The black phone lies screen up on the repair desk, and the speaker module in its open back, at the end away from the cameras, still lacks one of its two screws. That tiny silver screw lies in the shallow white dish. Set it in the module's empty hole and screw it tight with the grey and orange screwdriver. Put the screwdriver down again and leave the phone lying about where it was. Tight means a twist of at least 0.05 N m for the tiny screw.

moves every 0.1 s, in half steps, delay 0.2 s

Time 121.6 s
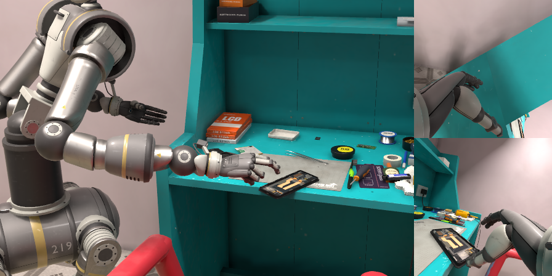C519 R533649602566570528573450454071t512498605i520581606m506581605r492534555l482533550e410621599 L456643724573496432437457435081t513510603i518411604m503411605r489410602l476412586e331637733

R513504504517532543500t500498500i500502500m500502500e550480479
R513502503517532543500t501495499i500504499m500505500
R511502503519530542500t501496499i500504499m500505500
R509504504515524533500
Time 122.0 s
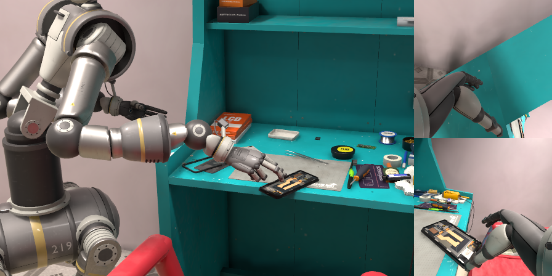C519 R536650604547584525570481431080t512493604i520586605m505585605r492534555l482533550e420618595 L456643724573496432437457435081t513510603i518411604m503411605r489410602l476412586e331636733

R508502503510518524500
R503500501505510513500
hold
hold
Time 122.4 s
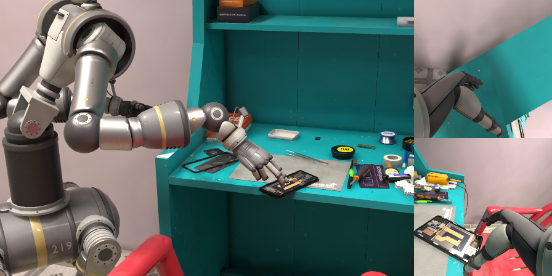C519 R537650604535590527562500421081t513490603i520589604m505589605r492534555l482533550e428615593 L456643724573496432437457435081t513510603i518411604m503411605r489410602l476412586e331636733

hold
Ri499500500m500499500
Ri498500500m499485499
Ri495500500m499463489
Ri494500500m500452469
Ri495500500m501464462
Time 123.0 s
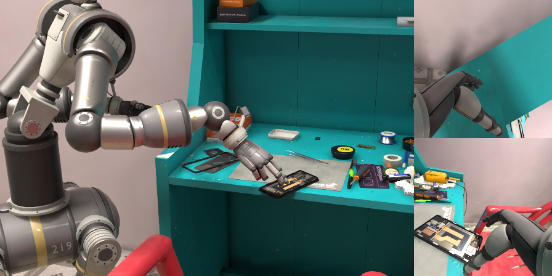C519 R537650604535590527562500421080t513489603i518590604m504574604r492534555l482533550e429614593 L456643724573496432437457435081t513510603i518411604m503411605r489410602l476412586e331637733

Rm501482471
hold
Rm500498494
Rm500500496
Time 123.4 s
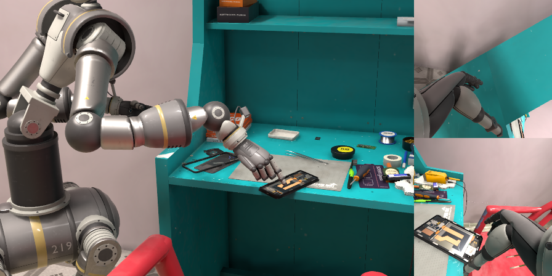C519 R537650604535590527562500421061t513490603i513589604m505537568r492534555l482533550e429614593 L456643724573496432437457435081t513510603i518411604m503411605r489410602l476412586e331637733

R503504501499500503500
R505510502497500504500
R508518507495500507500
R512528510492500511500
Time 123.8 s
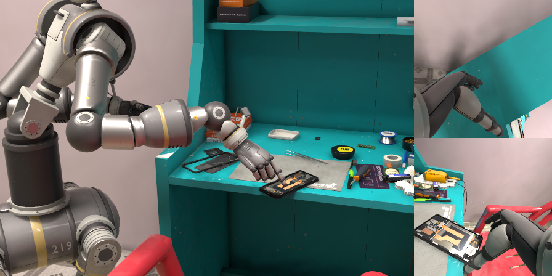C519 R537651604534590526562500421061t513489603i513589604m505537563r492534555l482533550e429614593 L456643724573496432437457435081t513510603i518411604m503411605r489410602l476412586e331637733

R512530510491500509500
R507528505494500505500
R504520503
R503512501501500502500
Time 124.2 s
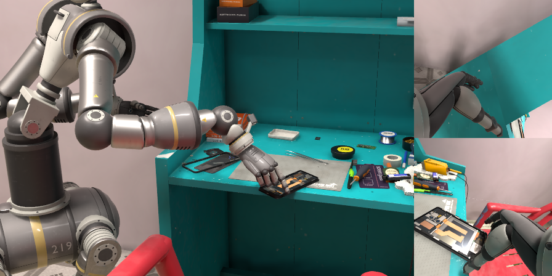C519 R539657606528594521562500421061t513490603i513589604m505537563r492534555l482533550e435613593 L456643724573496432437457435081t513510603i518411604m503411605r489410602l476412586e331636733

R500508500
hold
hold
hold
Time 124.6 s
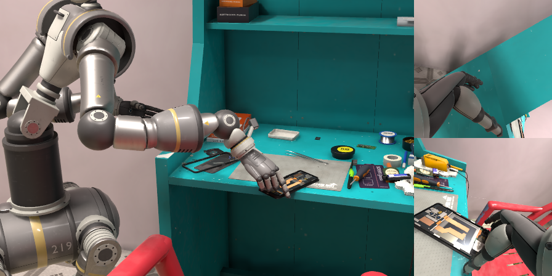C519 R539660606527594521562500421061t513490603i513589604m505537563r492534555l482533550e436613593 L456643724573496432437457435081t513510603i518411604m503411605r489410602l476412586e331636733

Rt499503501i499492502
Rt499504501i499490501
Rt500504501
Rt500504501i500495500
Rt500506500i500495500
Ri500493500
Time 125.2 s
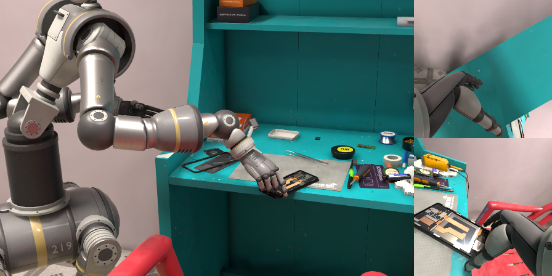C519 R539659606527594521562500421052t512494604i512579605m505537563r492534555l482533550e436613593 L456643724573496432437457435081t513510603i518411604m503411605r489410602l476412586e331636733

Rt500504500i500494500
Ri500499500
Rt500506501i501494501m500500499
Rt500513501i501488500m500500497r500500498l500500498
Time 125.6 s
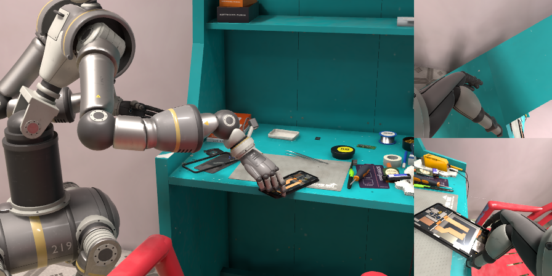C519 R539659606527594522562500421046t513497604i512575605m505537563r492534555l482533550e436613593 L456643724573496432437457435081t513510603i518411604m503411605r489410602l476412586e331637733

Rt500517501i501483499l501500498
Ri501484499m500500497r500500498
Rt500517500i501484499m500500497r500500498l501501498
Rr500500498
Rm500500497r500500498l500500498
hold
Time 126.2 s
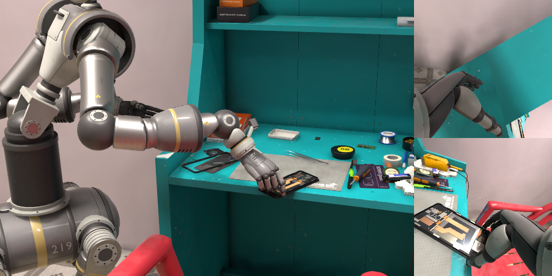C519 R539659606527594522562501421044t513499604i512573605m505537557r492534552l482534546e436613593 L456643724573496432437457435081t513510603i518411604m503411605r489410602l476412586e331636733

Rm500500498r500500498l500500498
R499498503m500500498r500500498
R498496505
R495494512500506500500t500517501m500500498r500501498l500501498e502498499
R488494524500512500500e505502502
R485496537500516500500e506506504
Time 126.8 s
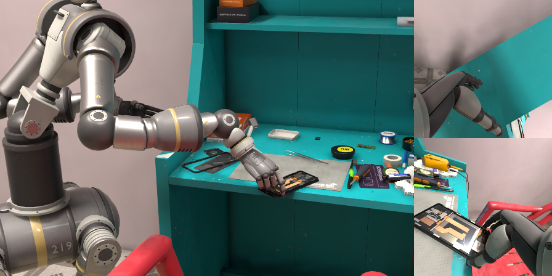C519 R539659607527594521561500421043t513499604i512573605m505537555r492534550l482534545e436613593 L456643724573496432437457435081t513510603i518411604m503411605r489410602l476412586e331637733

R482498543500518500500m500501499r500501499l500501499e512508505
R481498546500520500500
R481500546500520500500
R483498545500520500500
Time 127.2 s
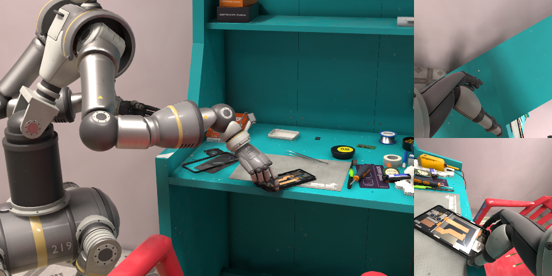C519 R536658614529594518552500415044t513499605i512573605m505537554r492535548l482535543e437614594 L456643724573496432437457435081t513510603i518411604m503411605r489410602l476412586e331636733

R481500546501520502500
R483500545501518502500
R483500540500518500500e529504508
R485502532500514500500
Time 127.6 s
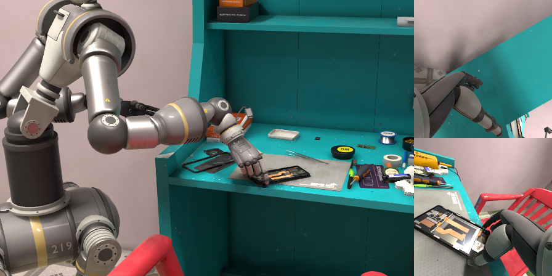C519 R532658623532594513538500408044t513499605i512573605m505538553r492536548l482535543e442617596 L456643724573496432437457435081t513510603i518411604m503411605r489410602l476412586e331636733

R492504520500508500500
R497504508
hold
hold
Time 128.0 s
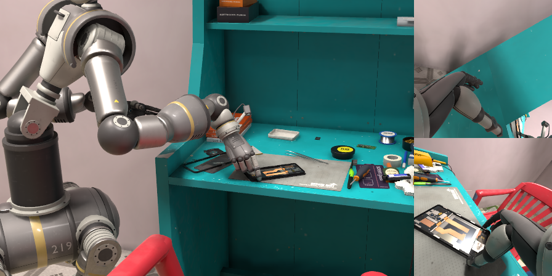C519 R529659630533594510528500404044t513499605i512573605m505538553r492536548l482535543e447618597 L456643724573496432437457435081t513510603i518411604m503411605r489410602l476412586e331637733

Rt500513501i501488500
Rt500504500i500496500
Rt500499500i500501500
hold
Rt500499500i500501500
hold
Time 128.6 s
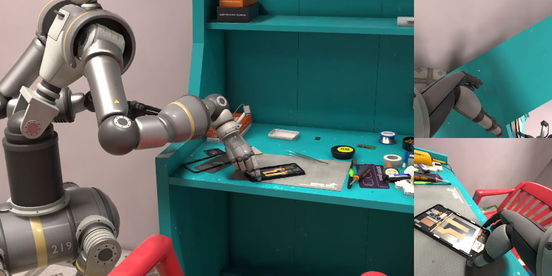C519 R529659630533594510528500404046t513498604i512575605m505538553r492536548l482535543e447619597 L456643724573496432437457435081t513510603i518411604m503411605r489410602l476412586e331637733

Rt500497500i500503500
Rt500494499i500509500m500499503r500500501l500499502
Rt500493499i501513499m500500505l500499503
Rm500500505r500498505l501498505
Rm500500505r500500504l500499503
Rm500499504r500499503l500500503
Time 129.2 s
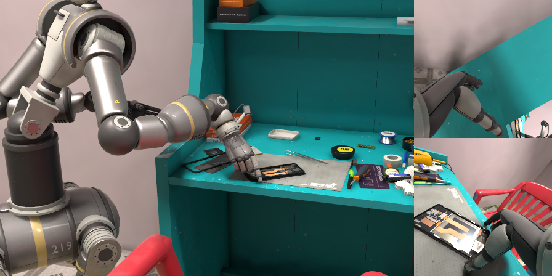C519 R529659630533594510528500404060t513490603i513588604m505538557r492535549l482534545e447619597 L456643724573496432437457435081t513510603i518411604m503411605r489410602l476412586e331637733

Rm500499504r500500502l500500501
Rl500500501
Rr500500502l500500501
Rl500500501
Rr500500502l501499502
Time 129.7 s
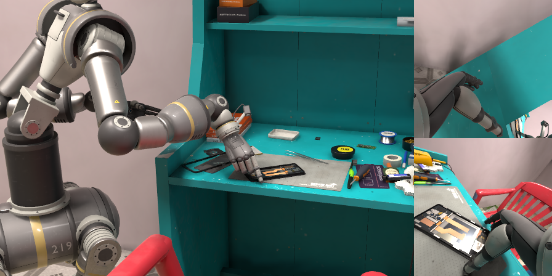C519 R529659630533594510528500404061t513489603i513589604m505537562r492534555l482533550e447619597 L456643724573496432437457435081t513510603i518411604m503411605r489410602l476412586e331637733

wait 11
R500492500
R501482502t500502501i500498501
R505472502498496501500t500504501i500496501
R513468504496488502500t500517504i500483504m500500498r500500498l500500498
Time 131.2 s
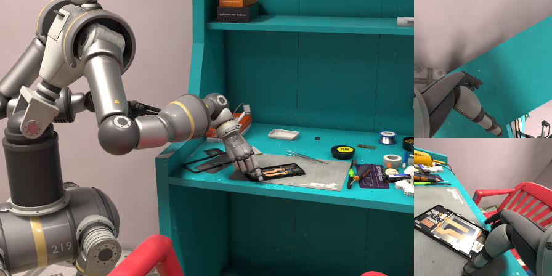C519 R529658630533594510528500404061t513489603i513589604m505537562r492534555l482533550e447618597 L456643724573496432437457435081t513510603i518411604m503411605r489410602l476412586e331637733

R528476506496476505500t500502501i500499501m501500500r500499500l500501500
R541486510492466506500t500502500i499499500m500500501e527464491
R548496514489458505500t500499498i499501497m500500501l500500501e532458493
R551502516489454505500t500503497i500496495e533458494
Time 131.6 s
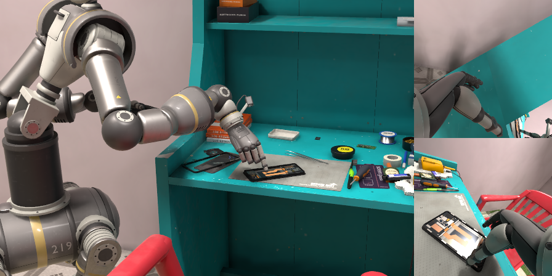C519 R534652632528595511544498410050t513497605i513582606m506537562r492533555l482533550e451613596 L456643724573496432437457435081t513510603i518411604m503411605r489410602l476412586e331637733

R553504516490454507500t500507492i500496495
R555502515490454507500t500507489i500496493
R554502517490452507500t500506490i500496494
R554502517490452507500i500495493e545440504
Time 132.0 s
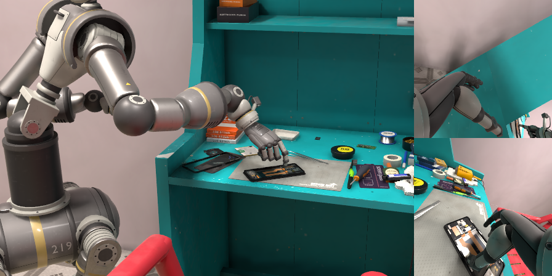C519 R546653635519597512572494431040t513504599i513577600m505537562r492533555l482533550e459604595 L456643724573496432437457435081t513510603i518411604m503411605r489410602l476412586e331636733

R554502517489454505500t500505495i500496494e543452509
R555500515489454505500t500505497i500495495e531500516
R555502515490454507500t500505498i500495498e523538522
R554506517490452507500t500505499i500494499
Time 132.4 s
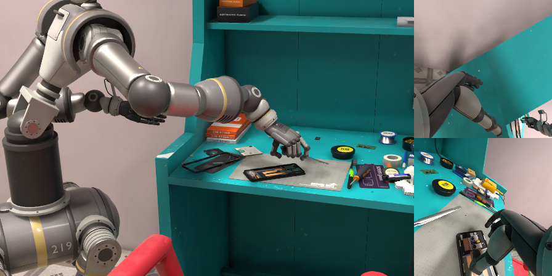C519 R556653638511599509590494457033t513509592i513571593m505537562r492533555l482533550e466595596 L456643724573496432437457435081t513510603i518411604m503411605r489410602l476412586e331636733

R555502519489452505500t501506500i501492500
R552502518489454505500t501507500
R544504516491462505500t501508500i501493500
R531508513493470504500t501508500i501494500
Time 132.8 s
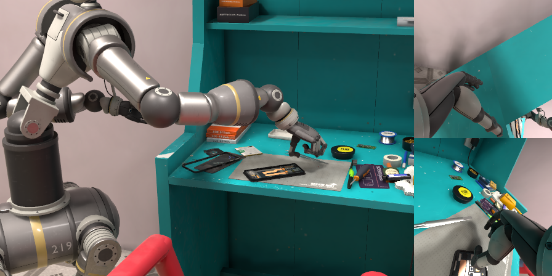C519 R567654641503600504600497491022t513515591i513563592m505537562r492533555l482533550e472604602 L456643724573496432437457435081t513510603i518411604m503411605r489410602l476412586e331636733

R517514507496482502500i501492500
R508520503498492501500t500505500i500495500
R503520501t500506500i500495500
R500518500t500506500i501495500
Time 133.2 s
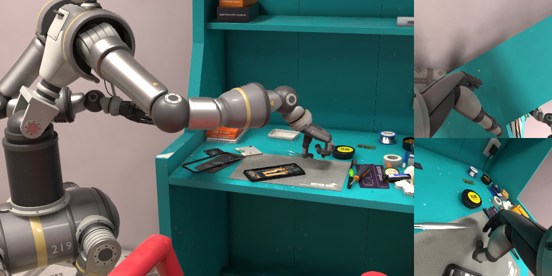C519 R573657643500600501600500510009t514524591i515554592m505537562r492533555l482533550e478610609 L456643724573496432437457435081t513510603i518411604m503411605r489410602l476412586e331636733

R500514500t500500499i501496499r500501500
R500510500t501506495i502489494m500500498r500501499l500500498
Rt500497500i500498500m500500501r500501500l501500500
Rt500501500m500500501l500500501
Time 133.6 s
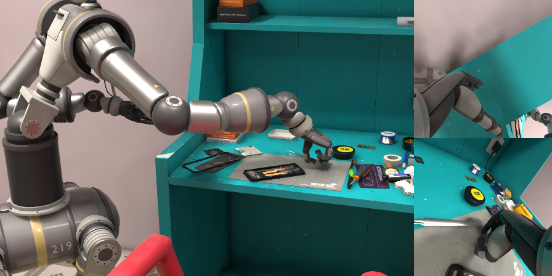C519 R573660644500600500599500510001t515528590i516548590m505537562r492534555l482533550e478612610 L456643724573496432437457435081t513510603i518411604m503411605r489410602l476412586e331636733

Rt500502500i500499501m500500501l500500501
Rt501513494i502489494m500500498r500500498l500500498
Rt500501501i500501501m500500499r500499500l500500499
Rm500500501l500500501
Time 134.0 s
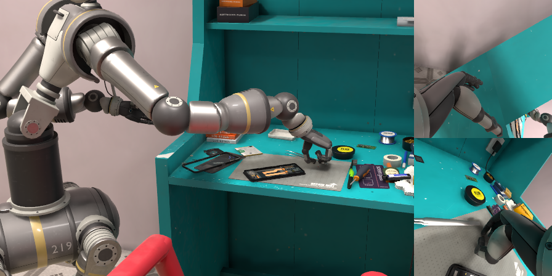C519 R573660644500600500600500510000t515532588i516544590m505536562r492534555l482533550e478612610 L456643724573496432437457435081t513510603i518411604m503411605r489410602l476412586e331636733

Rm500500501l500500501
hold
hold
R502504499
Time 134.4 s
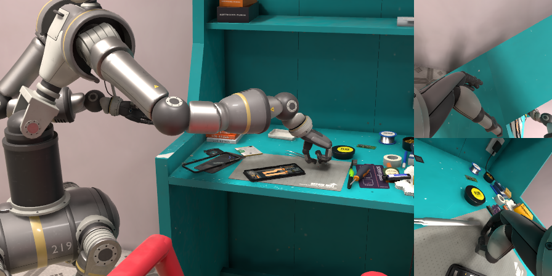C519 R573660644500600500600500510000t515531591i516548592m505536562r492533555l482533550e478612610 L456643724573496432437457435081t513510603i518411604m503411605r489410602l476412586e331636733

R505506497
R506508499
R504508500
R502506499
R500506500
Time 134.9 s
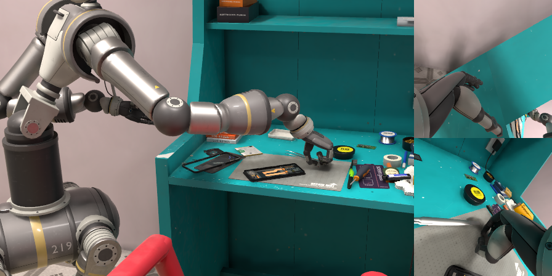C519 R574661643500600500600500510000t515530591i516548592m505536562r492533555l482533550e479613611 L456643724573496432437457435081t513510603i518411604m503411605r489410602l476412586e331636733

hold
hold
hold
hold
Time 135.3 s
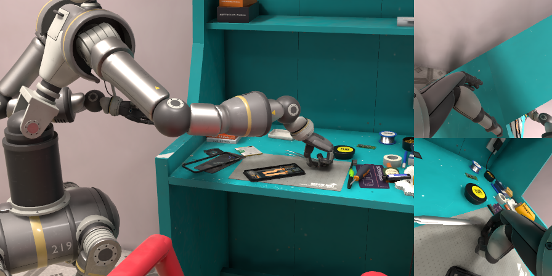C519 R574662643500600500600500510000t515530591i516548592m505536562r492533555l482533550e478613611 L456643724573496432437457435081t513510603i518411604m503411605r489410602l476412586e331636733

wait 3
R500502500
hold
hold
Rt500502500i500498500
Rt500506500i500495500
hold
Ri501496500
Rt500501499i500498499
Rt501503497i501495497m500500498r500501498l500500498
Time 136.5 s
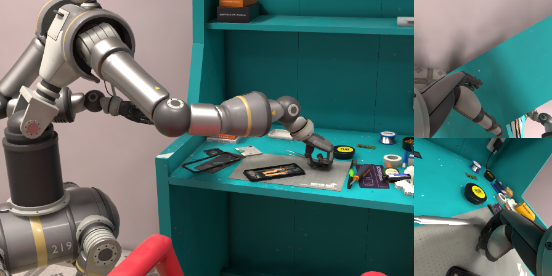C519 R574662643500600500600500510000t515534591i516545592m505536562r492533555l482533550e478613611 L456643724573496432437457435081t513510603i518411604m503411605r489410602l476412586e331636733

Rm500500497r500500497
R500500500t501503498i501497498l501500498
R500496500i500498499m500500497r500500498l501500498
R500492500
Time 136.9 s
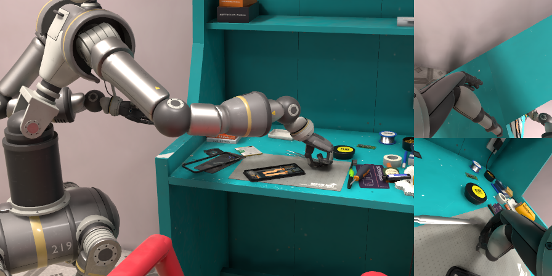C519 R574663643500600500600500510000t515534591i516544592m505536561r492534554l482533549e478613611 L456643724573496432437457435081t513510603i518411604m503411605r489410602l476412586e331636733

R502488499l500501499
R500486500r499501499
R500486500
R500486500
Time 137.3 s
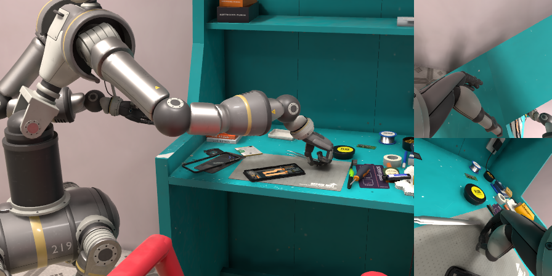C519 R574661643500600500600500510000t515534590i516544592m505536558r492534552l483533547e479612611 L456643724573496432437457435081t513510603i518411604m503411605r489410602l476412586e331636733

hold
R500496500
hold
hold
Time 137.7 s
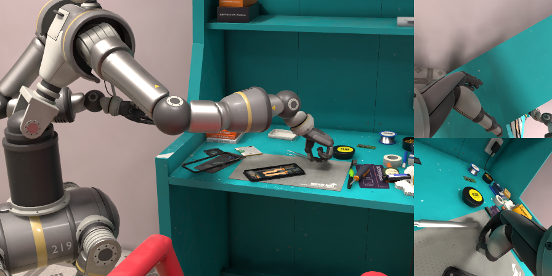C519 R574659643500600500600500510000t515534590i516544592m505536558r491534551l482534547e479611610 L456643724573496432437457435081t513510603i518411604m503411605r489410602l476412586e331636733

R500484500
R500472500
R502478499
R500494500
hold
